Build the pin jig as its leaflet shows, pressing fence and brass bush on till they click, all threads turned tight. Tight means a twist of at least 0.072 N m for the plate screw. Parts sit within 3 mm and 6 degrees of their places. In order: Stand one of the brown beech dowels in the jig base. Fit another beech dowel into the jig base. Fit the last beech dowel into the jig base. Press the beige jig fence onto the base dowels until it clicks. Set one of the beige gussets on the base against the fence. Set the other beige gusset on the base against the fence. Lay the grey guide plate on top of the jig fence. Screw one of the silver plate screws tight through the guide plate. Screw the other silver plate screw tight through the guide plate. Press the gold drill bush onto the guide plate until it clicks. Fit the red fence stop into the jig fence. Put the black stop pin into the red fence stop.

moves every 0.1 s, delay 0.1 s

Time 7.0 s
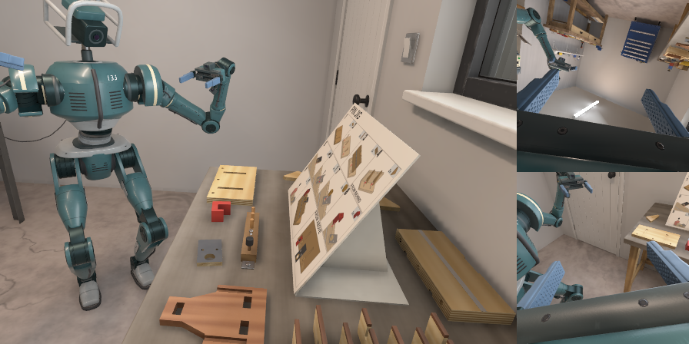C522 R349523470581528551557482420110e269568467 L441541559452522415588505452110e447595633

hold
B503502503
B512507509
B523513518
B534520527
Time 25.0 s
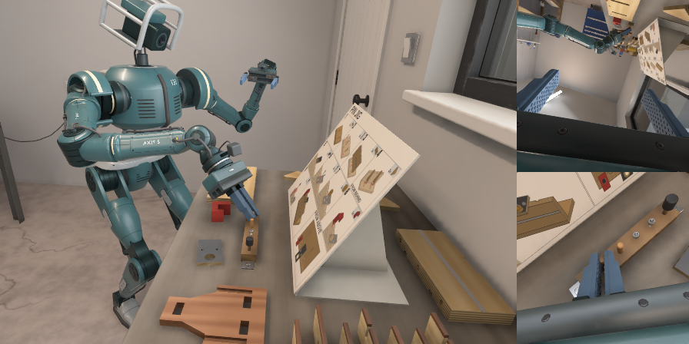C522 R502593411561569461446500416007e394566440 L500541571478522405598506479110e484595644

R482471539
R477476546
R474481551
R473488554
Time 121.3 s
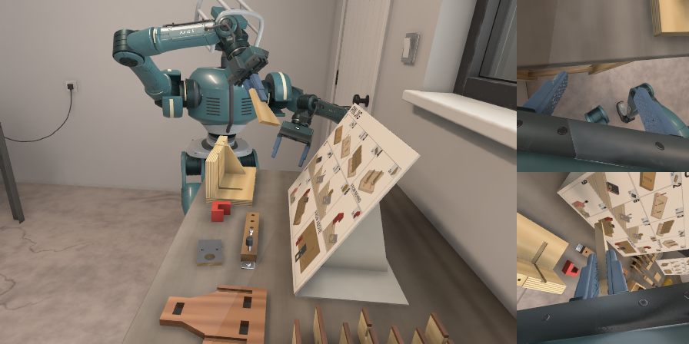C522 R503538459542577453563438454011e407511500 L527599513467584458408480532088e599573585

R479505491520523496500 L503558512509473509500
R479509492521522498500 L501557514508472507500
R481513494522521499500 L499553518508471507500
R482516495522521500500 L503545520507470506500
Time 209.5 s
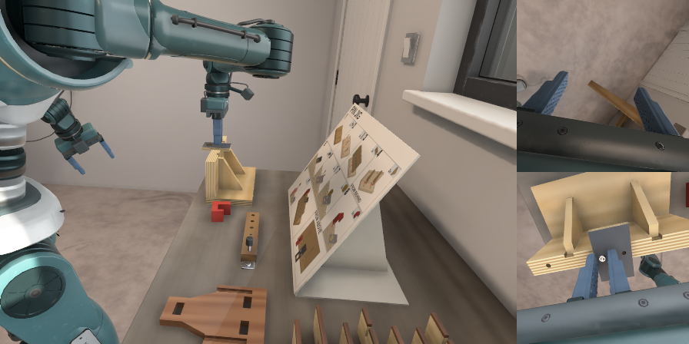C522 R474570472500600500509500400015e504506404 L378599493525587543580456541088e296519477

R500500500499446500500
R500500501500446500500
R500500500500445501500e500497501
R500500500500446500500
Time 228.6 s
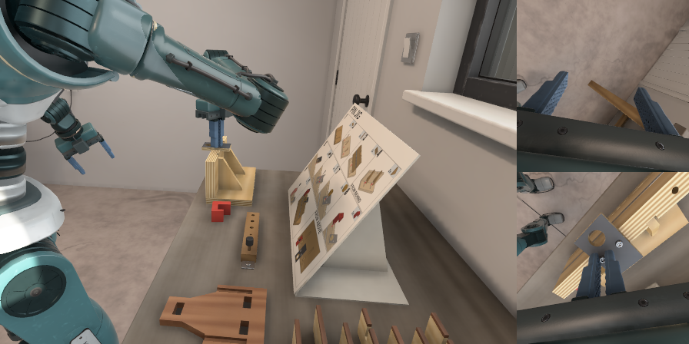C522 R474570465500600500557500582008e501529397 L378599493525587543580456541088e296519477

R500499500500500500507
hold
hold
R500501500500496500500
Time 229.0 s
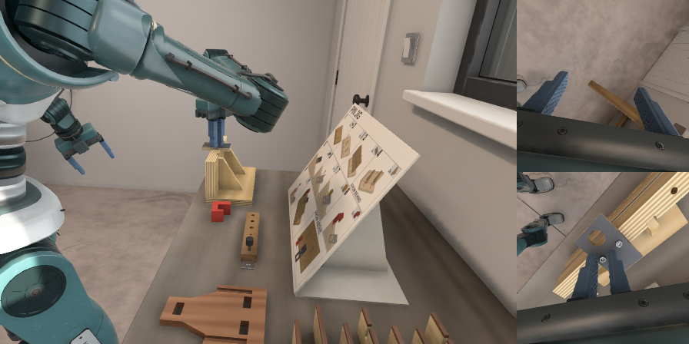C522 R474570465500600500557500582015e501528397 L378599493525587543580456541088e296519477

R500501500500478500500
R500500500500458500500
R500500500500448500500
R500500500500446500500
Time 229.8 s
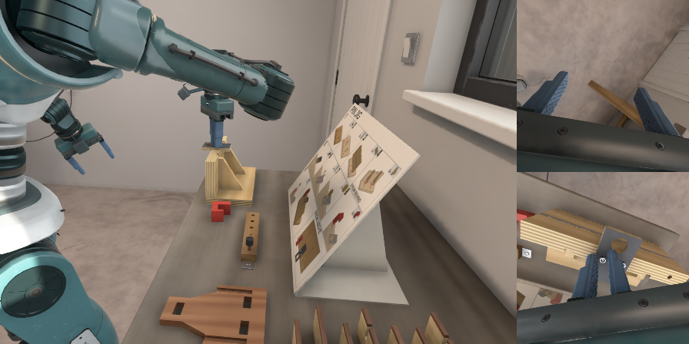C522 R474570465500600500432500574015e504522397 L378600493525587543580456541088e296519477

R500500500499447500500
R500500500499447500500
R500500500499446501500
R500500500500446501500e503490501
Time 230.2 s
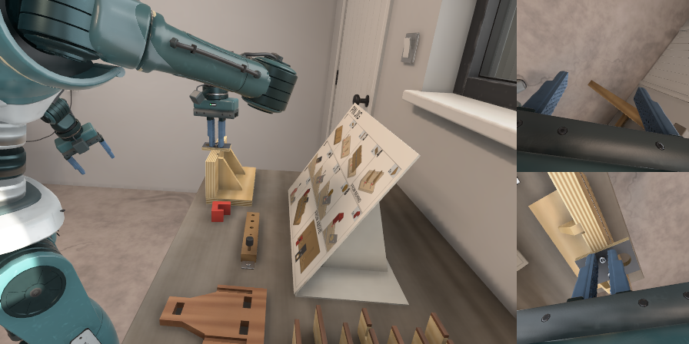C522 R474570465500600500400500502015e505519397 L378599493525587543580456541088e296519477

R500500500500446500500
R500500500500446500500
R500500500499446501500
R500500500499446501500
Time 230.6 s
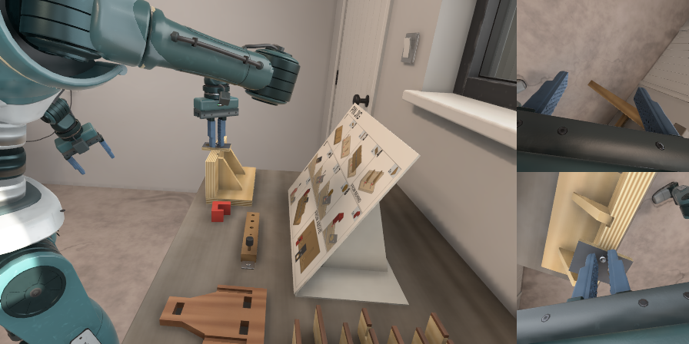C522 R474570465500600500430500429015e506516397 L378599493525587543580456541088e296519477

R500500500500446500500
R500499500500446500500
R500500500500446500500e502492500
R500500500500447500500
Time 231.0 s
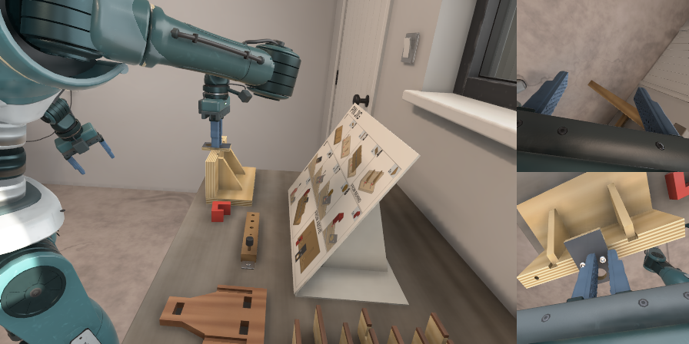C522 R473570465500600500494500400015e506514398 L378599493525587543580456541088e296519477

R501500500499447501500
R501500500499446501500
R500500500500446500500
R499500500500446500500e501493501
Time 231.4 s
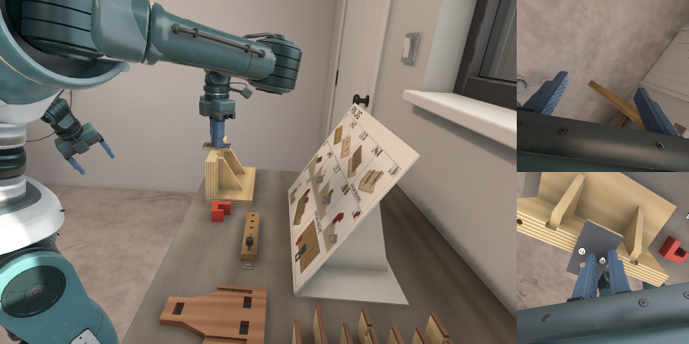C522 R474570465500600500568500426015e507512398 L378599493525587543580456541088e296519477

R500500500500446500500
R500500500500450501500
R500500500500469501500
R501500500500489500500
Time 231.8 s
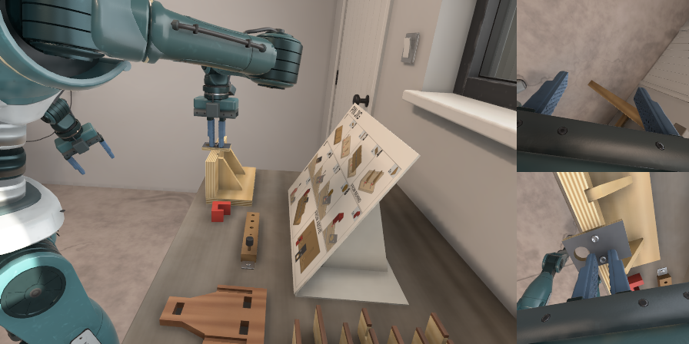C522 R473570465500600500600500492015e507510398 L378599493525587543580456541088e296519477

hold
R500500499
R500500499500500500485
R500500500
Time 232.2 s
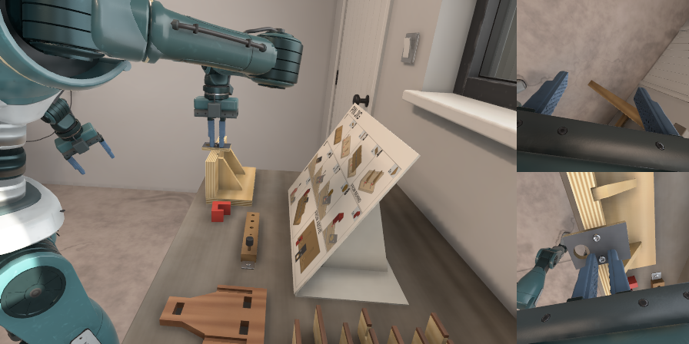C522 R474570465500600500600500496011e507510398 L378599493525587543580456541088e296519477

hold
hold
R500500501500504500500
R500500500500523500500
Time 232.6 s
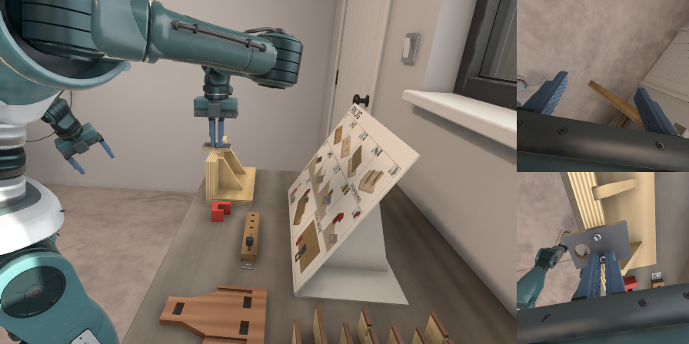C522 R474570465500600500600500496008e507510398 L378599493525587543580456541088e296519477

R500500500500543500500
R500500500500553499500e499501501
R500500500500554499500
R501500500501554499500
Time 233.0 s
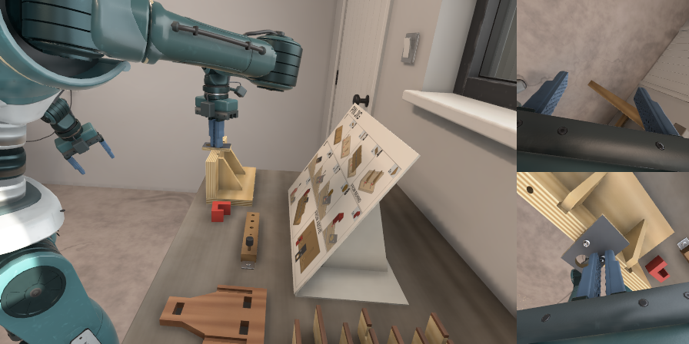C522 R473570465500600500571500430008e507511398 L378599493525587543580456541088e296519477

R501500500501554499500
R501500500500555500500
R501500500500555500500e499504500
R501500500500554499500
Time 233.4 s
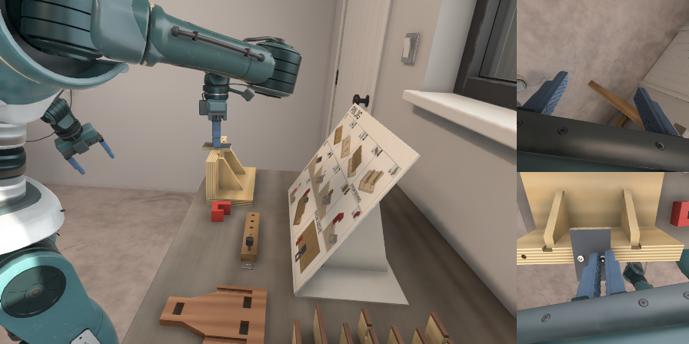C522 R473570465500600500507500400008e507513398 L378599493525587543580456541088e296519477

R501500500500554499500
R500500500500554499500
R500500499500554499500e500504498
R500499499501554500500
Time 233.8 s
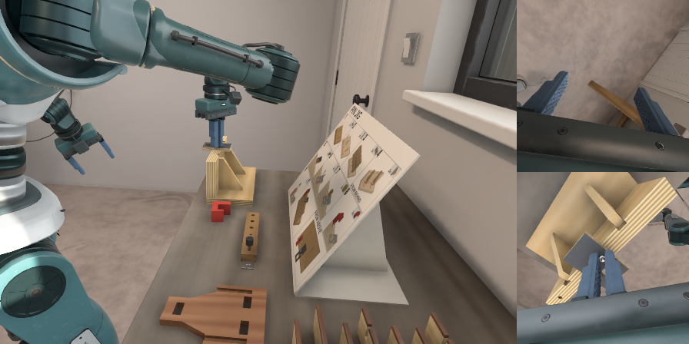C522 R474570465500600500425500434008e506516397 L378600493525587543580456541088e296519477

R500499499501555500500
R500499499500555500500
R499499500500554500500e498505500
R499499500500554500500
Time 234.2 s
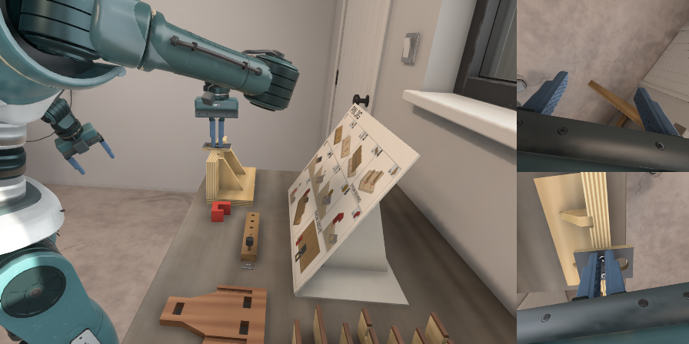C522 R474570465500600500400500500008e506519397 L378599493525587543580456541088e296519477

R499499500500554499500
R499499500500554499500
R499499500501554500500e498506500
R499499500501554500500
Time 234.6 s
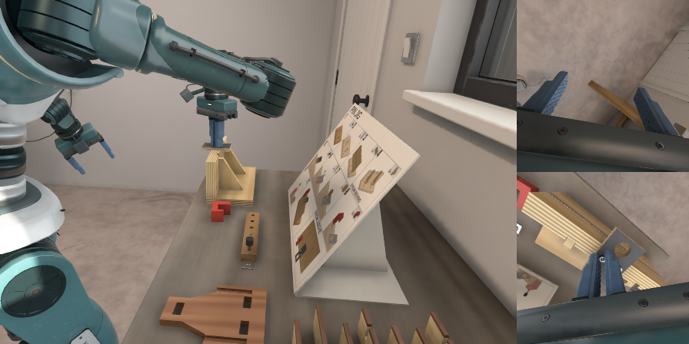C522 R474570465500600500439500579008e504522397 L378600493525587543580456541088e296519477

R499499500501554500500
R499499500501555500500
R500499501501555500500e496508500
R500499501501554500500
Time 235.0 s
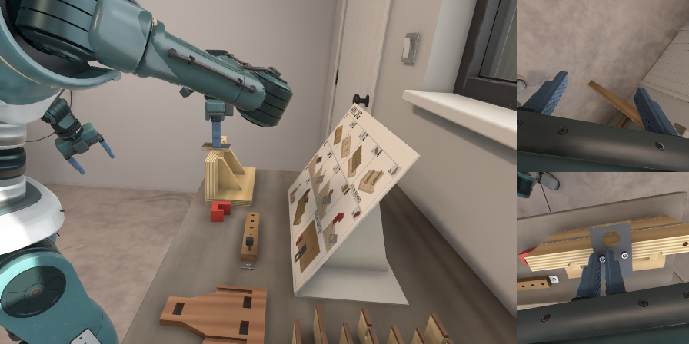C522 R474570465500600500507500600008e503526396 L378599493525587543580456541088e296519477

R500499501500550499500
R500499500500532499500
hold
hold
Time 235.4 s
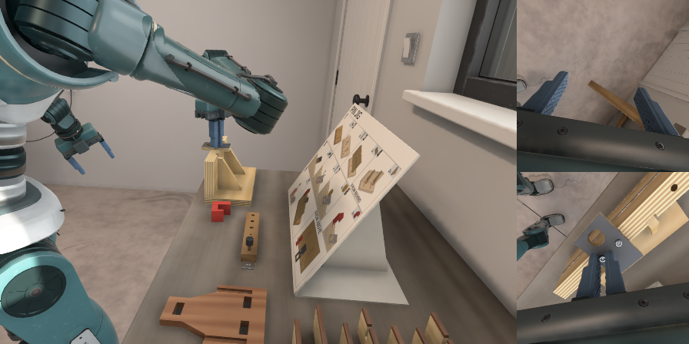C522 R474570465500600500561500580008e501529397 L378599493525587543580456541088e296519477

hold
hold
hold
R500498499
hold
hold
R500498500
hold
R500498500500500500510
R500498500500500500507
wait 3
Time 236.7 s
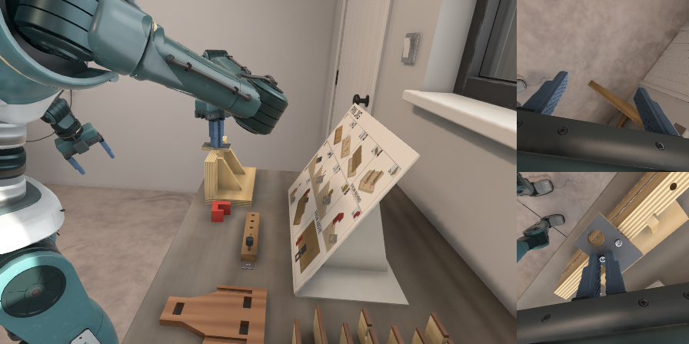C522 R474570465500600500560500580008e501529396 L378599493525587543580456541088e296519477

hold
hold
hold
R500501500500497500500
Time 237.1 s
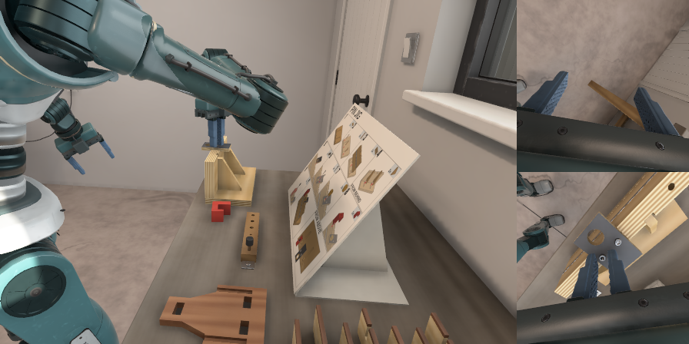C522 R474569465500600500560500580015e501529397 L378599493525587543580456541088e296519477

R500500500500478501500
R500500500500457501500e506489500
R500500499499447500500
R500500500500446500500
